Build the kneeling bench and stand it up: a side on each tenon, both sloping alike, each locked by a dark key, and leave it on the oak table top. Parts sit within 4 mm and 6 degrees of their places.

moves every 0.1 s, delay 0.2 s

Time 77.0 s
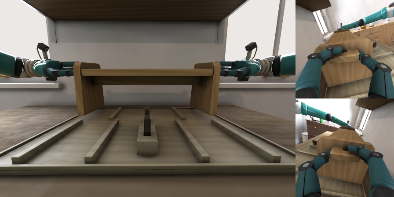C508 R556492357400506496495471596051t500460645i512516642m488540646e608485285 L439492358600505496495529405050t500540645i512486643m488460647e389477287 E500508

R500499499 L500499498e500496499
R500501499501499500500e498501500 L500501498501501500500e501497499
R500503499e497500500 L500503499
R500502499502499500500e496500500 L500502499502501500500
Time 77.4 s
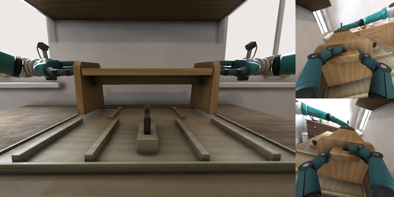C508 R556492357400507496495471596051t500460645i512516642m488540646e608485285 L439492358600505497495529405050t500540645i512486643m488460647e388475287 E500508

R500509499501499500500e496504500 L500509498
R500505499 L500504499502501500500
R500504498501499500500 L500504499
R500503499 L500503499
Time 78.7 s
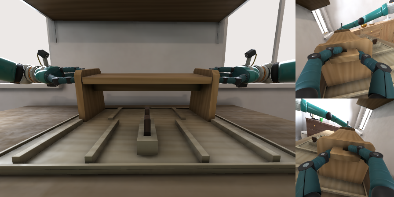C508 R556498358400506497495469595051t500460645i512516642m488541646e607488285 L439497358600505497495532405050t500540645i512486643m488459646e390479288 E500508

Rt500497500i500503500m500502500 Lt500503500i500497500m500498500
Rt500497500i500504500m500503500 Lt500503500i500495500m500497500
Rt500493500i500514502m500507500 Lt500507500i500486502m500493500
Rt500486500i500531504m500515500 Lt500515500i500468504m500485500
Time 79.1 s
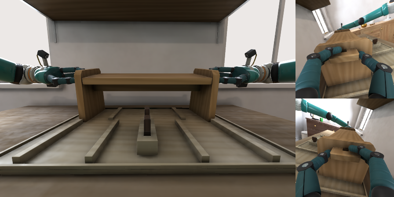C508 R556498357400506496494469595057t500457645i512518642m488544646e606488286 L439497358600505497496532405056t500543645i512484642m488456647e390479288 E500508

Ri500530503m500512500 Lt500512500i500468503m500488500
Rt500494500i500522501m500505500 Lt500506500i500477501m500495500
Rm500498500 Li500489500m500502500
Ri500505500 Lt500499500i500495500
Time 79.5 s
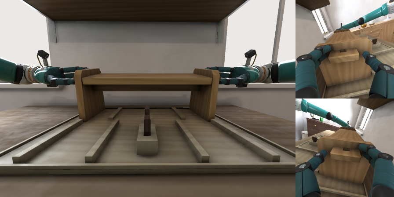C508 R556498357400506496494469595091t500444645i512549646m488556646e606488286 L439497358600505497495532405091t500556645i512451647m488443647e390479288 E500508

hold
hold
Li500499500
hold
Li500498500
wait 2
R499500500 L502500500
R496500500 L505500500
R494500500 L507500500
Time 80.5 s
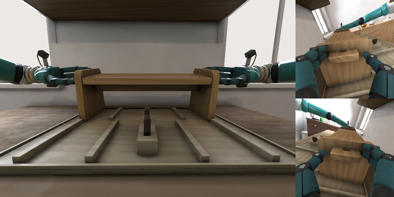C508 R556498357400506496494469595092t500445645i512553646m488554646e606488286 L439497358600505497495532405092t500555645i512446647m488446647e390479288 E500508

R493500500500500500500 L508500500
R497500500i500501501 L503499500
R507500500 L494500499
R520500498501498499500 L481500498500502501500
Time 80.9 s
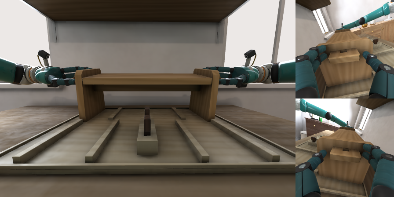C508 R556498358400506497496469595091t500445645i512553646m488554646e607488285 L440497359600505498497532405091t500555645i512446646m488446647e389479287 E500508

R532499494503499498500 L469500496501502502500
R529499486508498496500 L472499488504503503500i500501500
R516499476513497493500 L486499476508504506500
R505499469516497492500 L496499467510505509500
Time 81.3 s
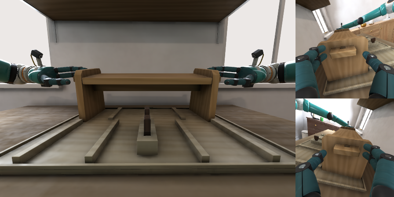C508 R563498356400507496494467594092t500445645i512554647m488554646e607487285 L432497358600506497495533406092t500555645i512445647m488446647e390479288 E500508

R501499466519496491500 L501499461513507510500
R498500463523494490500 L506500455518509512500
R495500462526493489500t500506500i500495500m500494500 L511501451522511513500t500494500i500506500m500505500
R492500463528492488500t500512500i500489500m500487500 L516502452524513513500t500488500i500512500m500512500
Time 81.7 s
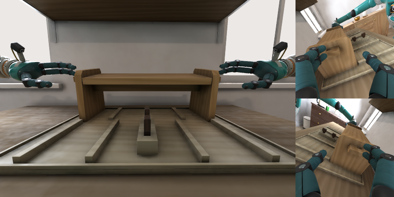C508 R567498344402519495485448584092t500445645i512554647m488554646e620483273 L429497345598518491483545412092t500555645i512446646m488446647e378472278 E500508

R490501467529490488500t500511500i500489500m500487500 L520503457525514512500i500512500
R488502471528489489500t500508500i500489500m500488500 L523503463525515511500t500493500i500512500m500512500
R486503475528489490500i500488500m500488500 L525504468525515510500t500496500i500512500m500512500
R484502479528488491500t500504500i500488500m500490500 L526504472526515508500t500496500i500511500m500512500
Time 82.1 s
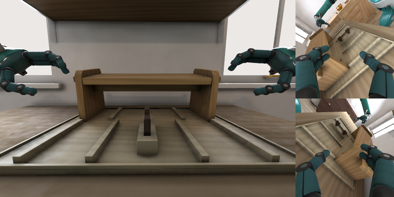C508 R564499329408539495465423553073t500454645i512546647m488543646e630474258 L435499325590541484459566437073t500545645i512455646m488455647e369462262 E500508

R483502482528487491500t500506500i500495500m500495500 L527504475526515506500t500493500i500505500m500505500
R481503485528487492500t500511500i500495500m500496500 L528505479525516505500t500493500i500501500m500501500e499491494
R480504487527486492500t500504500i500496499m500496500 L529505481525517504500t500492499i500506499m500506499
R479504490527486493500i500499500m500499500 L529505484525517503500t500496500i500503500m500503500
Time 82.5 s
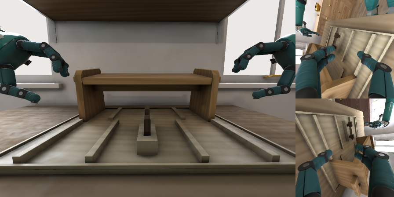C508 R557500319416555500445416505054t500462645i512533647m488532646e634466249 L448502311579559485439577482054t500538645i512467647m488468647e366456255 E500508

R478504492527485493500t500503500i500498500m500498500 L529506487525516503500t500497500m500503500
R477504495527484494500t500511498i500493499m500493499 L529506490526517502500t500489498i500508499m500508498
R476504497527484494500t500503500i500499500m500501500 L529506492525517500500t500499500i500499500m500499500
R475505499527484495500m500502500 L529506495525517499500t500501501
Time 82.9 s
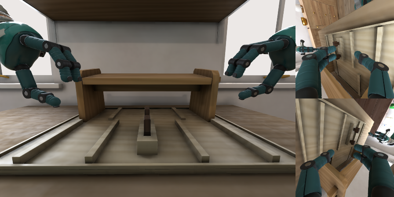C508 R547502315422563506441430460046t500467645i512530647m488529646e633466249 L461504305572569491436572527044t500532645i512471646m488471647e368456258 E500508

R475505501527484495500t500497501 L529506496525517499500i500496501
R474506503526483496500 L529506499525518498500
R474506504526482496500 L528506501524518497500
R473506507526482497500 L527506504524518496500
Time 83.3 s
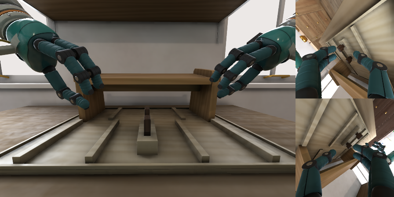C508 R537504315425565513451459423043t500469645i512529647m488529646e632472255 L473507303571570498448554567044t500531646i512470647m488470646e371458265 E500508

R474506507525483497500e490516519 L526506505523517496500e511508518
R479505507520486498500 L521505505518514496500e509506515
R485503505515489499500 L515503504514511497500
R490502504510493499500 L509503503509507498500
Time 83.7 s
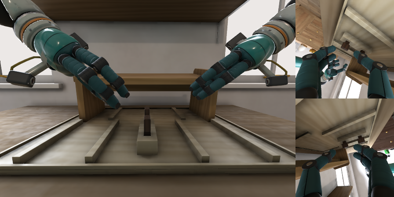C508 R525507318424563517473494404044t500469645i512530647m488530646e628479263 L485509305575567503472528592044t500531646i512470647m488470647e375462272 E500508

R494502502506496499500 L506502502505504499500
R497501501 L503501501503502499500
R499501500501500500500
R500500500
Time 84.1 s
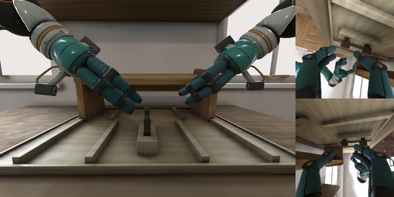C508 R521508319423562518482507402044t500469645i512530647m488530646e626481265 L489510306576564503482517597044t500531646i512470647m488470647e377464275 E500508

R500500500
hold
hold
L503502501
L506505501500499501500i500501500m500501500
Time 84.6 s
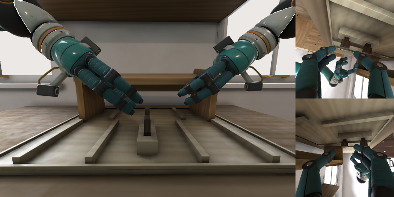C508 R521508320423562519482507402044t500469645i512530647m488530646e626481265 L489510306577564503482517597044t500531646i512470647m488470647e377464274 E500508

L508508502501499501500
L509510502
L509510502501499500500
L509510502501498501500t500499500
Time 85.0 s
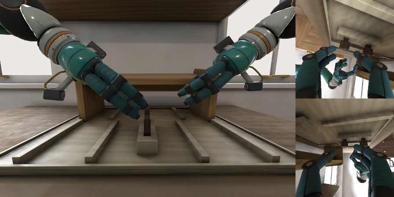C508 R521508320423562519482507402044t500469645i512530647m488530646e626481265 L492513307576565504481516597043t500531646i512470647m488471647e378464277 E500508

L508508501
L506506501
hold
hold
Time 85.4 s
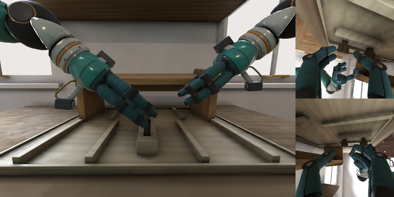C508 R521508320423562519482507402044t500469645i512530647m488530646e626481265 L496517307576565506479515597042t500530646i512471647m488471647e382466281 E500508

hold
L500500500t500491500i500509500m500508500
Lt500488500i500512500m500512500
Lt500489500i500512500m500512500
Lt500495498i500504498m500503499
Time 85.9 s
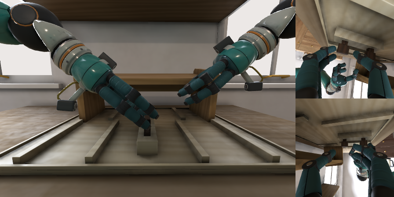C508 R521508320423562519482507402044t500469645i512530647m488530646e626481265 L496517308576565506479515597039t500528646i512472647m488473647e382466281 E500508

Lt500489495i500510496m500506497
Lt500483491i500516493m500510495
Lt500482492i500518494m500511496
Li500520493m500508497
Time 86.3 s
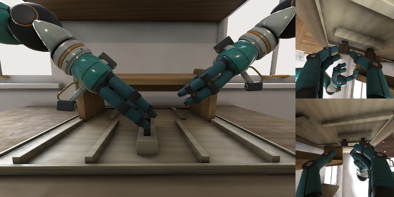C508 R521508320423562519482507402044t500469645i512530647m488530646e626481265 L496517307576565506479515597022t500519645i512477647m488483645e382466281 E500508

Lt500483493i500525491m500507498
Lt500483493i500526491
hold
Li500527490
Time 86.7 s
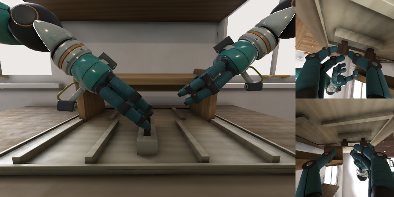C508 R521508320423562519482507402044t500469645i512530647m488530646e626481265 L496517307576565506479515597013t500515643i512476647m488495641e382466281 E500508

Lt500485494i500526491
L500496500t500486495i500523492m500501500
L500490500t500487495m500499500
L500485500t500488495i500522493
L499482500t500489496i500520494
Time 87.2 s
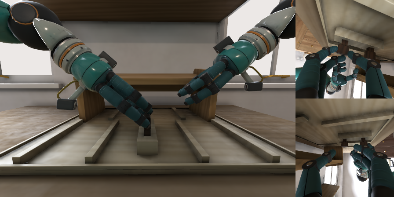C508 R521508320423562519482507402044t500469645i512530647m488530646e626481265 L496515308576565506479515597013t500515644i512475647m488495641e382466281 E500508

R496501501 L491480501t500490496i500521493m500499500
R489503503 L476477503i500523492
R481505504 L465475504t500490496
R475506506 L461475505t500491496i500521493m500498501
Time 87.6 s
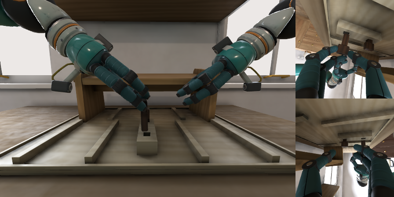C508 R519509320423562519482507402044t500469645i512530647m488530646e624483267 L491506308576565507479515597013t500515644i512476647m488494641e378462276 E500508

R475506506 L466478504
R479505505 L474483503
R485503504 L484489502t500488496i500521493m500500501
R491502502 L493495501
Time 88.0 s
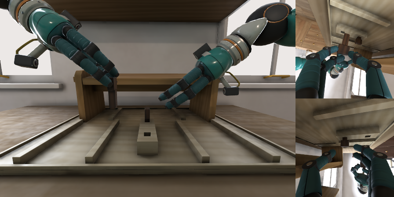C508 R510511322423562518482507402044t500469645i512530647m488530646e619486273 L478498309576565507479514597015t500516644i512476647m488493642e372459266 E500508

R495501501
R498501501 Lt500489496
Li500518494m500499500
R499500500 Lt500490496
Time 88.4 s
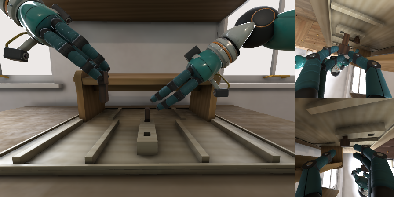C508 R506512323423562519482507402044t500469645i512530647m488530646e616488277 L475496310576565506479515597015t500516645i512476647m488493643e370458263 E500508

Lt500491497
Li500519494m500499500
hold
R499502500
R497504501
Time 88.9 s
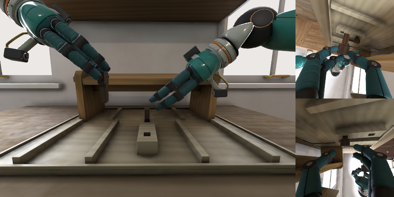C508 R506512323423562519482507402044t500469645i512530647m488530646e616488277 L475496310576565506479515597016t500517645i512477647m488492643e370458263 E500508

R494506502501500500500t500501500
R491508503
R491510503501501500500
R491510503
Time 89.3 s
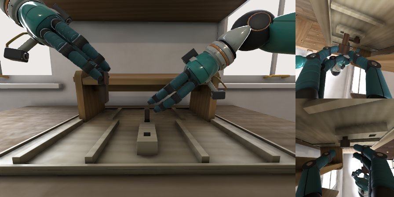C508 R505513324423561519482508402043t500469645i512530647m488530646e615489278 L475496310576565506479515597016t500517645i512477647m488491643e370458263 E500508

R492509502501501501500i500499500m500499500
R493507502
R495505501500501500500
hold
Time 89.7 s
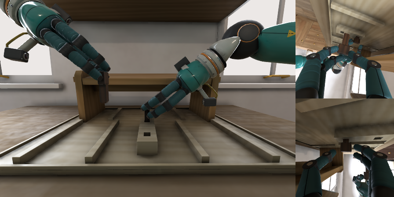C508 R501517325423561520481509402043t500470645i512530647m488529646e612492280 L475496310576565506479515597016t500517645i512477647m488491643e370458263 E500508

R500500500
hold
Rt500508500i500492500m500492500
Rt500512500i500488500m500489500
Rt500512500i500488500m500489500
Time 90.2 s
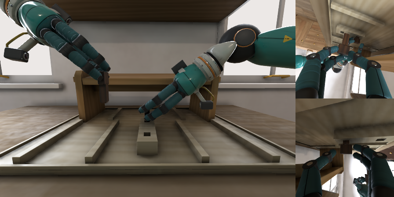C508 R500519325423561521480509402042t500470645i512529647m488529646e611493280 L475496310576565506479515597016t500517645i512477647m488491643e370458263 E500508

Rt500502499i500498499m500499500
Rt500510495i500491496m500494497
Rt500519491i500484493m500487494
Rt500522490i500481493m500484494
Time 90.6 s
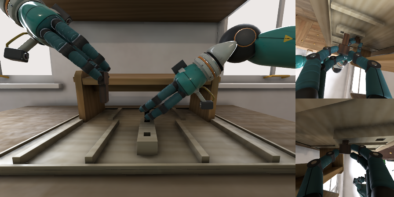C508 R500519325423561521480509402027t500477646i512523647m488521647e611493280 L475496310576565506479515597016t500517645i512477647m488491643e370458263 E500508

Rt500519493m500486496
Rt500519492i500479493m500487496
Rt500519492i500477492
Rt500520491i500475491
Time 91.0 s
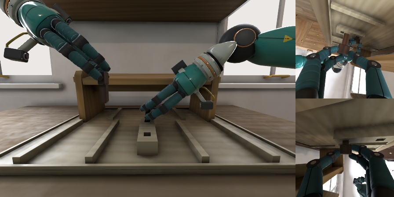C508 R500519325423561521480509402020t500482644i512523646m488515645e611493280 L475496310576565506479515597016t500517645i512477647m488491643e370458263 E500508

Rt500520492
hold
R500498500 L497497501
R500495500 L491492502501499501500
R500490500 L484487503
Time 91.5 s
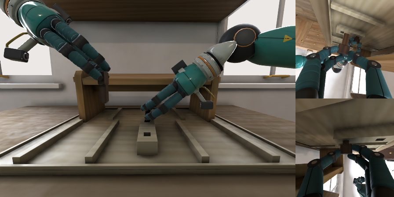C508 R500518325424561521480508402019t500483644i512524647m488514645e611493280 L474495310576565506479515597016t500517645i512477647m488491643e370457263 E500508

R500486500i500473490 L479483504502500501500
R500485498 L476482506502500501500
R500484495m500494498 L475481508502500501500
R506482489500501499500t500517492i500471489m500502502 L475482511
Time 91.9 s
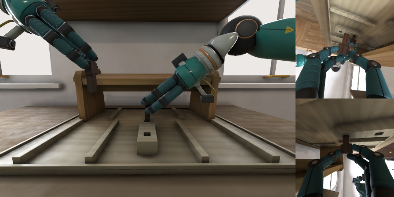C508 R500514325423561521480508402016t500484644i512524647m488509643e611492281 L467490311575566509478512597016t500517645i512477647m488491643e368455258 E500508

R514478482499501496500t500513494i500474490m500507503 L475483513501500500500t500491497i500518494m500499501
R525473482498502494500t500512495i500475491m500507503e518469488 L476485515501500500500
R536469487497503493500t500513495i500474490 L477486517501500500500
R544469494496503494500t500515493i500473489m500502501 L478487519502500499500t500491497e501498501
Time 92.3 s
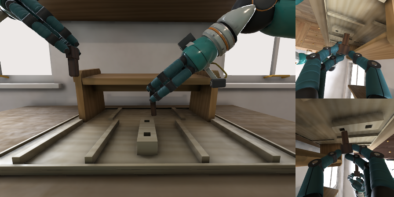C508 R504505319426564522479509403015t500484644i512525647m488508643e614486280 L456482316574566510478510597016t500517645i512477647m488491643e366453253 E500508

R546470500495502495500 L479489521502501499500e502498504
R546471506495501497500t500516493i500472489m500499500 L480491524501501499500
R547472512496500499500 L482493526501501499500
R547474518497499500500 L484494528501501498500t500492497i500517495m500499500
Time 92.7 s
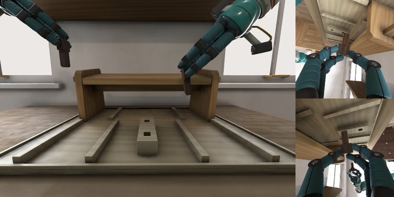C508 R523492317433571521475505403016t500484644i512524647m488511643e623472270 L446476325575565511479508597017t500518645i512477647m488490644e366453254 E500508

R545476522497499501500 L486496529502501498500
R543479528497498503500 L489498531502501498500i500516495
R540482535498498505500 L491500532502501498500
R534487541500498507500 L494501532502501497500t500491497
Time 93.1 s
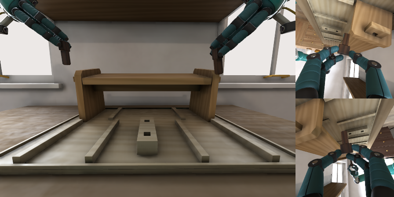C508 R543481325432571517476500403016t500484644i512524647m488510643e628466262 L440474337577563511481507598017t500518645i512478647m488490644e369455261 E500508

R527492547502497508500i500471488m500500501 L497503532502501497500
R519497546502497508500 L498504529502501498500
R509502539502498506500 L499504524
R503503529503499504500 L500502517501500499500
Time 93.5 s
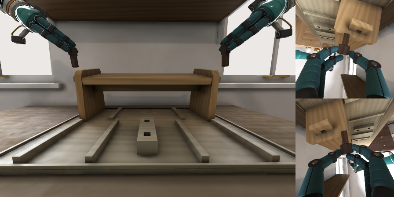C508 R556476343424563514481498402016t500484644i512524647m488510644e624470269 L437475350580559511483505598017t500518645i512478647m488490644e375458272 E500508

R501503519502500503500t500515494m500501501 L500501510501500499500
R501502510501500502500 L500501506501500499500
R500501505
Rt500515494i500474490m500503501
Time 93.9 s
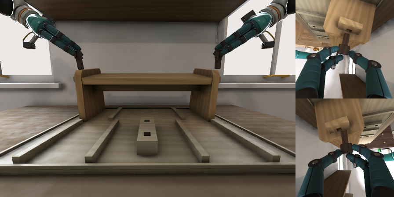C508 R558477354419557513483499401016t500484644i512524647m488510644e616473279 L437476357581558511484504599017t500518645i512478647m488490644e381460279 E500508

L500500500
Rt500514494i500475490
hold
Rt500513495m500503502
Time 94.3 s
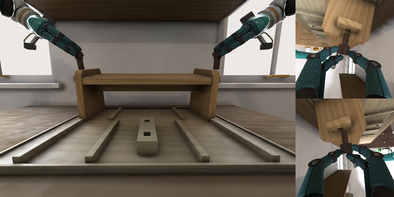C508 R558477355419557514483500401016t500484644i512524647m488511644e616473279 L437476357581558511484504599017t500518645i512478647m488490644e381460279 E500508

R500500501501500501500i500474490 L501500500
R498501502502500502500i500473489 L503502500501499500500
R497503502502500504500i500475490m500501500 L505503500502499499500
R496504503503499505500 L505504500502498499500
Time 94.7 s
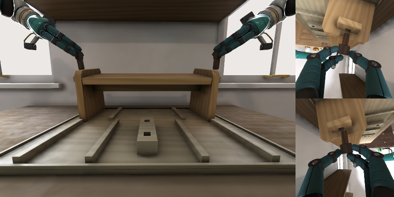C508 R558477355419556514483500401017t500484644i512524647m488512645e616473279 L437476357581558511483504599017t500518645i512478647m488490644e381460279 E500508

R495504504503499505500t500512495i500476490m500501500 L505504500
R495505504503499505500i500475490 L504504500501499500500
R496506503503499504500 L503504500
R497504501t500513495i500474489 L501503501
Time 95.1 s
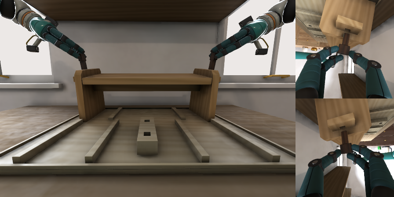C508 R556479357414549516484504401017t500483644i512524647m488512645e616478279 L440478357581557515481501598017t500518645i512478647m488490644e379461277 E500508

R497503500 L501502500
R498502500 L501501500
hold
hold
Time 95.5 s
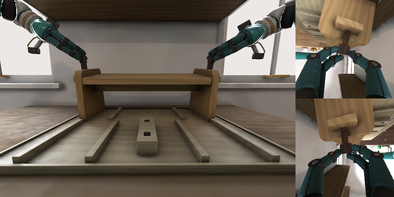C508 R555480357414548516484505401017t500483644i512523647m488512645e616479279 L440479357581557515481501598017t500518645i512478647m488490644e379462277 E500508

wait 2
R499501500 L501501500
R499502500 L501502500501500499500
R499504500 L500504500
R498504500501500501500 L500505500
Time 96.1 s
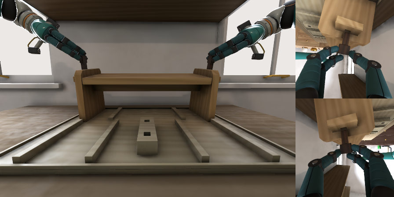C508 R555480357414548516484505401017t500483644i512523647m488512645e616479279 L441479358581557515481501598017t500518645i512478647m488490644e379462277 E500508

R499505500 L500505501
R500506501500500500500 L500506501
R500507502 L500507501
R500508502 L500508501e500500501
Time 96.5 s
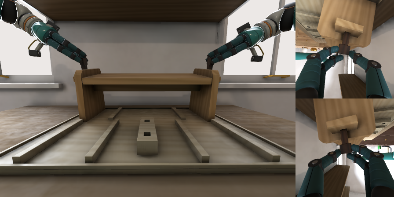C508 R554482357413547516484506401018t500483645i512523647m488513645e616481278 L440481358581556515481500598017t500518645i512478647m488490644e379463277 E500508

R500509501 L500509501
R500510501 L500509502
R500510501 L500510502
R500510502 L500509502
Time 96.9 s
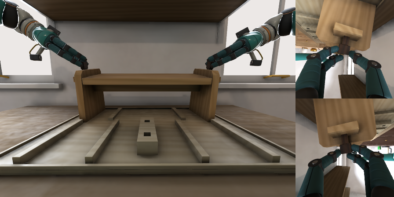C508 R554486358413547516484506401018t500483645i512523647m488513645e616482278 L440485358581556515481500598017t500518645i512478647m488490644e379464277 E500508

R500508501i500477491 L500508501i500517494m500501500
R499507501 L500506501
R499504501 L500504500
L500502500
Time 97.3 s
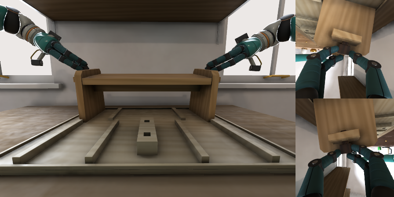C508 R554490358413547516484506401018t500483645i512523646m488512645e616484278 L440488359581556515481500598017t500518645i512478647m488490644e379465277 E500508

hold
R499502500 L500501501
hold
hold
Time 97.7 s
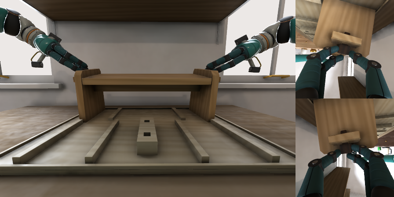C508 R554490358413547516485506401018t500483645i512523646m488512645e616484278 L440489359581556516481500598017t500518646i512478647m488490644e379466277 E500508

L500500500
hold
Rt500510496i500483494 Lt500494498i500512496m500499500
Rt500504499i500494499 Lt500498499i500504499m500499500
Rt500499500i500501500 Lt500501500i500499500
Rt500498500i500502500m500503500 Lt500502500i500498500m500498500
Rt500497500i500503500m500504500 Lt500503500i500497500m500497500
